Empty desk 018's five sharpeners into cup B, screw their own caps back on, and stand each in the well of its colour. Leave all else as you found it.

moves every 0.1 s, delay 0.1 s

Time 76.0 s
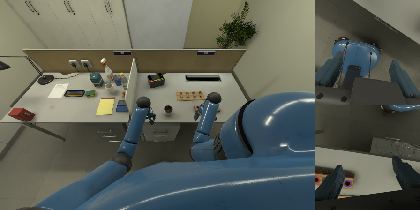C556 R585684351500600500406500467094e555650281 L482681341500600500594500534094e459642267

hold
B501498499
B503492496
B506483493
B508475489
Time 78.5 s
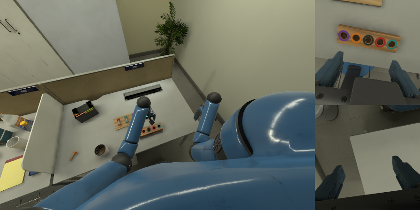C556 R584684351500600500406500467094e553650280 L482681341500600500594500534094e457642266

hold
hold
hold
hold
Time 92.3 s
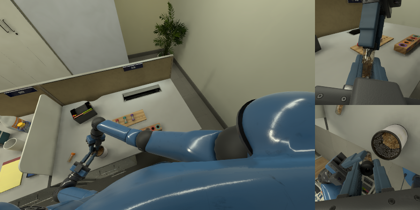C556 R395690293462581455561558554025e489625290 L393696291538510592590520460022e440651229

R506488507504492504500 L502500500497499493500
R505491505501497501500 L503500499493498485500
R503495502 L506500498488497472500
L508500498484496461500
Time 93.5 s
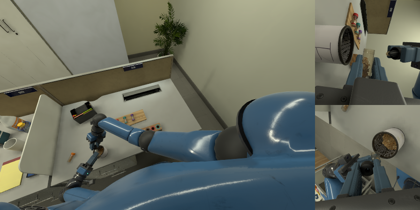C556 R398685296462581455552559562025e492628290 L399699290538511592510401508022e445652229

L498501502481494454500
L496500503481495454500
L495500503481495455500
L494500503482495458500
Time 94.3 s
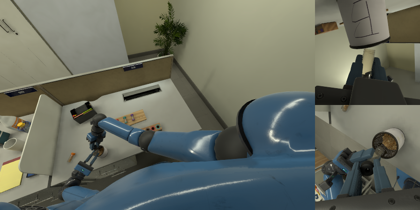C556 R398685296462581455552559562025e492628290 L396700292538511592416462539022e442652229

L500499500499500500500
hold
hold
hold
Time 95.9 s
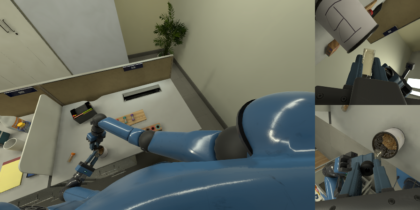C556 R397685296462581455552559562025e492628290 L398700291538511592454416529022e444652229

L502498498520506547500
L500497498520506547500
L498497499520505547500
L496496499520505548500
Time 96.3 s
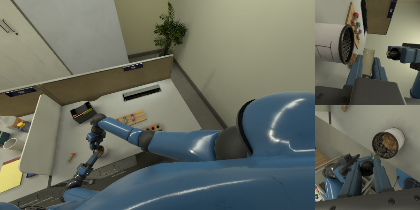C556 R398685296462581455552559562025e492628290 L399699290538511592524403501022e445652229

L495496499520506548500
L494496499519506547500
L493495500519505545500
R498501500 L494496501517504539500
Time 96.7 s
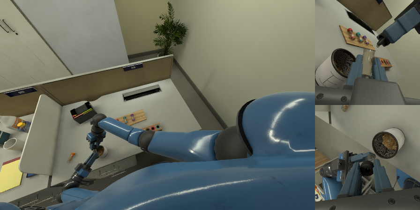C556 R398685296462581455552559562025e492628290 L397697290538511592581448473022e444652229

R495503500 L496498501512503527500
R495505497 L497499500506502516500
R499509493 L498499500502501507500
R501509493
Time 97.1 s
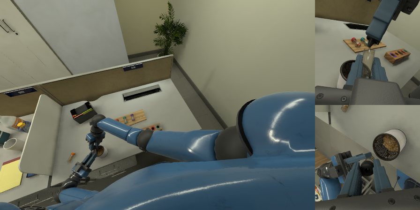C556 R396687295462581455552559562025e490626290 L395697290538511592592484464022e442652229

R500506495
R498504498 L501500500501500500500
R496502500 L500500500501500501500
R495502501 L498500500503501506500
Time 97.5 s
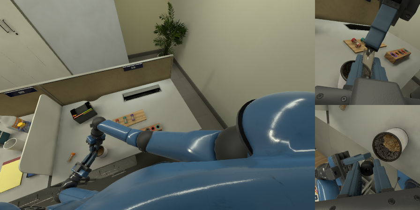C556 R395690293462581455552559562025e490626290 L395696290538510592592486463022e442652229

R496503499 L497500501506502515500
R497504498500502499500 L498500501508503520500
R498504497498506498500 L498499501508503519500
R499503498493516492500 L499499501506502514500
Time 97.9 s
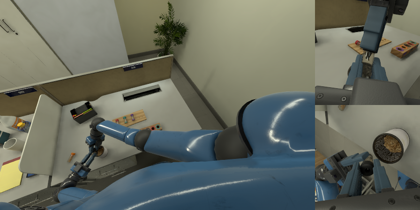C556 R394692292463581455554559561025e488624290 L393697290538511592591510461022e440652229

R500501499486532483500 L500499500503501507500
R501500499481542477500
R501500500478546474500
R501501500477546474500 L501500500
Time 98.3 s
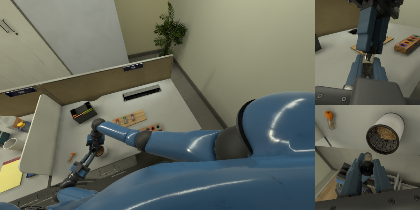C556 R394692292461581456587547510025e488625289 L392696291538511592590519460022e440651229

R500500500478546474500
R500500499478546474500
R500500499478546475500
R500500500478546475500
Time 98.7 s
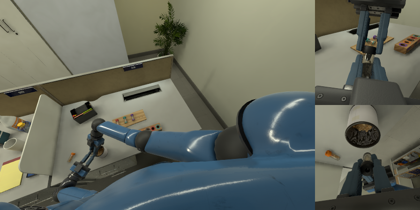C556 R394692292462581456578503438025e488625289 L393697291538511592590520460022e440651229

R500499500478546475500 L501499500501500500500
R500500500478547475500
R500500500478547475500
R500500500479546475500
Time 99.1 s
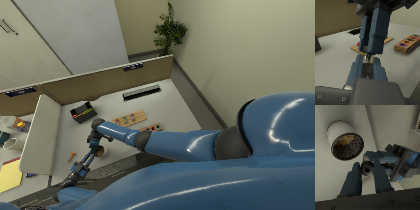C556 R394692292462581455512457411025e488625289 L393697291538510592589521460022e440651229

R499500500479546475500
R499500500479547475500
R500500500479547475500
R500500500479547475500 L500500500
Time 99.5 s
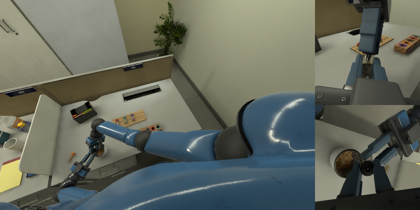C556 R394692292462581455437442448025e488624289 L393696291539510592589520460022e439651229

R500500500479547474500
R500500500479547474500
R500500500480546474500
R500500500480546474500
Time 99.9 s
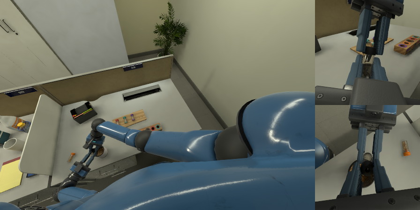C556 R394692292462581455408470524025e488624289 L393696291539509592590520460022e439651229

R500500500480546474500 L500500500498500501500
R500500500479547474500
R500500500478548473500 L500500500500499502500
R500500501482540478500 L499499500501497502500
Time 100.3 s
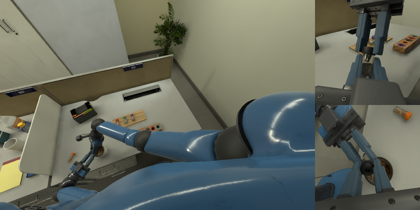C556 R394692292463581455444519581026e488624289 L393697291540511591589519459022e439651229

R500500501490522488500
hold
R500500502
hold
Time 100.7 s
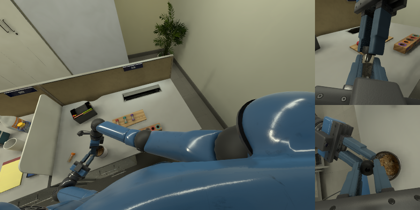C556 R394692291463581455470536588025e488624289 L393697291539512591589519459022e440651229

hold
R500500502492521489500
R500500502484537480500
R499500501488527486500
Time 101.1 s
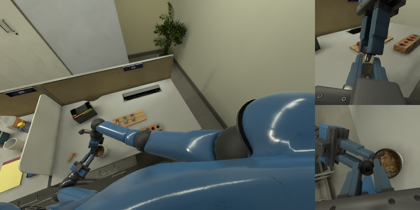C556 R394692292463581455492545589026e488624289 L393696291539511591589519459022e440651229

hold
hold
hold
hold
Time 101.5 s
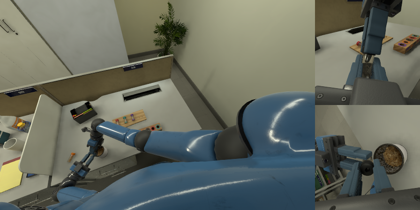C556 R394692292463581455508551586026e488624289 L393696291539511591589519459022e439651229

hold
hold
L500500500502499501521
hold
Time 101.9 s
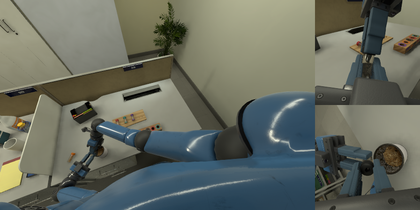C556 R394692292463581455508551586026e488624289 L393696291539511591589519459022e439651229

R500499501499502499500
hold
L500499499
R503498505 L498496494
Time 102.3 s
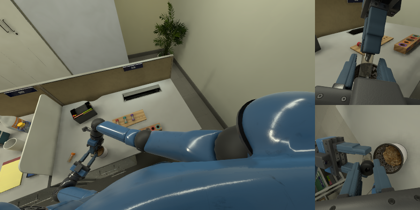C556 R394692292463581455511552585026e488624289 L393697291539510592589520460043e439651229

R507497512 L496493489499500499500
R517496521502501498500 L505489500492502495500
R528495530504503495500 L519485519482505490500
R540495533506504493500 L530489534474507487500
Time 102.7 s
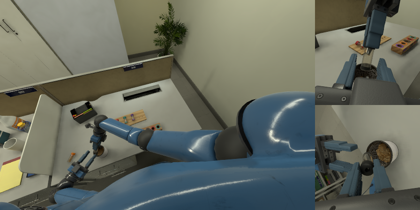C556 R400691299464583458513549586026e491626291 L394693290541516589589511457043e442652229

R550497533507505492500 L535498543470506486500
R555499530507505491500 L536505547466503488500
R556500528507505491500 L535509547463501491500
R556501527507505491500 L532512545462497496500
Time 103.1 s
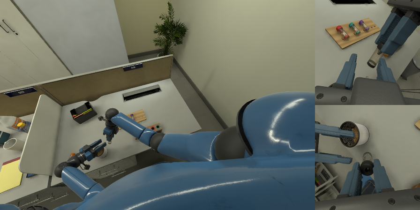C556 R421690313471591469525538589026e504636290 L409693309553547570585472455043e446652229

R557503526507505491500 L530514545461494501500
R558504525507505491500 L527514546462489507500
R559505524507505491500 L525515546466484513500
R559508523507505491500 L523517547474480520500
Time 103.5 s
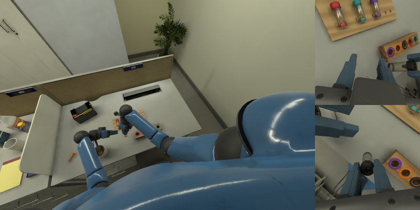C556 R447691325481597482536524590026e519644287 L422699330543582538590458488043e441651238

R558510523507504491500 L519518548483476526500
R556513521507505491500 L515518547497474526500
R553518519508505491500 L510518544511476524500
R539520514507504492500 L505515532516482518500
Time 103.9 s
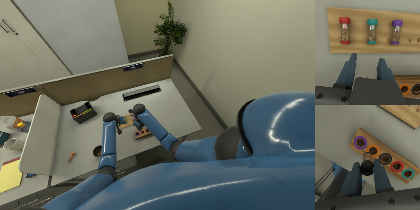C556 R472696335493600493546509588026e530648282 L429707350497595531596494529043e442648252

R521519508505503494500 L501510518516490510500
R508513504 L498506508510495504500
R502505501501500499500 L497503502504498501500
hold
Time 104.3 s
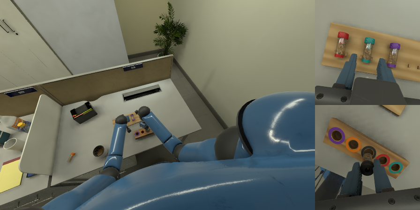C556 R481703338500600499549501587026e535649280 L430711359479586546591500542043e446649253

hold
hold
hold
hold
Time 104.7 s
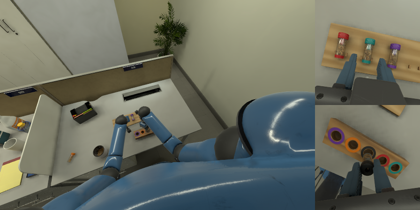C556 R481703338500600499549501587026e535649280 L430711358479586546591500542043e446649252

hold
hold
hold
hold
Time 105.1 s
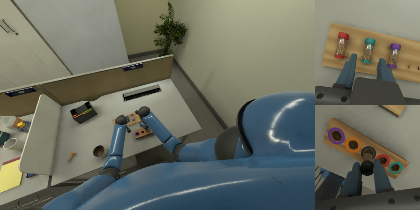C556 R481703338500600499549501587026e535649280 L430711358479586546591500542043e446649252

R500504500501501500500 L499506503500501500500
R500507501 L498512507
R500509501 L497516510500501500500
R500510501 L496519512500501500500
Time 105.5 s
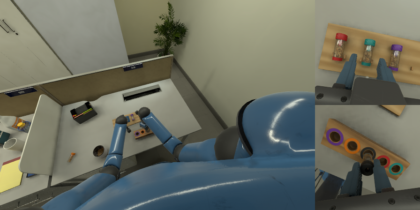C556 R481705339500600500550500587026e535650280 L429715360479586546591500541043e446648254

R500512501 L497518510500501500500
R501513500 L497513507
R500513499 L498510505
R500513499 L498508504500500500492
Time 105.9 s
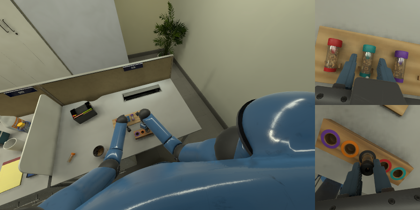C556 R481711339500600500550500587026e535649279 L428723364480586546592500540043e445645262

R500507500 L499504503
hold
hold
hold
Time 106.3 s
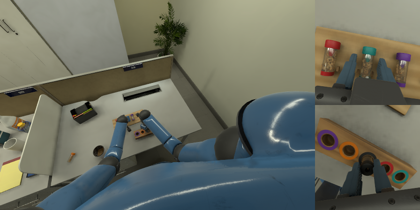C556 R481713339500600500550500587026e535649280 L428724365480586546592500540043e444645264

hold
hold
L500500500500500500492
hold
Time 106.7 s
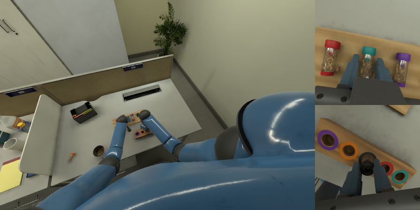C556 R481713339500600500550500587026e535649280 L428724365480586546592500540028e444645264

L500499500500500500492
hold
L500500500500500500492
hold
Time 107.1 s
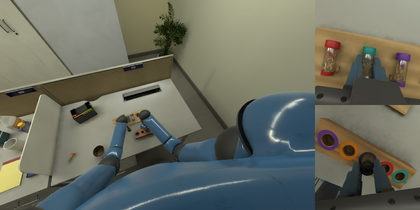C556 R481713339500600500550500587026e535649280 L428724365480586546592500540022e444645264

L500500500500500500492
hold
hold
hold
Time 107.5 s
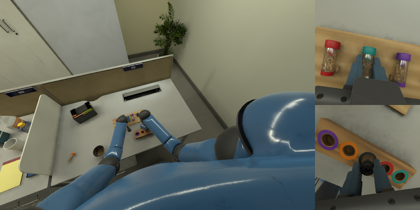C556 R481713339500600500550500587026e535649280 L428724365480586546592500540022e444645264

hold
hold
R500501500500500500510 L500491500
L499481498499502499500
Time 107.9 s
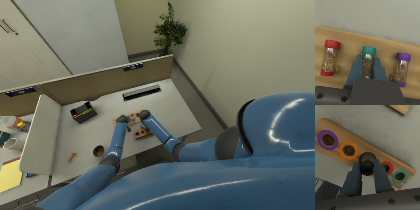C556 R481713339500600500550500587026e535649280 L428724365480586546592500540022e444645264

R500500500 L496471489499509495500
L493465479500517489500
L491467471501522482500
L489472465502525477500
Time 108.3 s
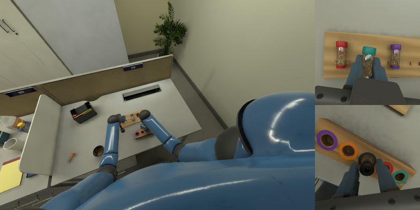C556 R481713339500600500550500587036e535649280 L425710359499588547597489523022e442648255

R500493499 L486477458504525477500
R499485500 L482481452505524479500
R490476496496498504500 L479484452515520486500
R478469490491496509500 L477487453529514492500
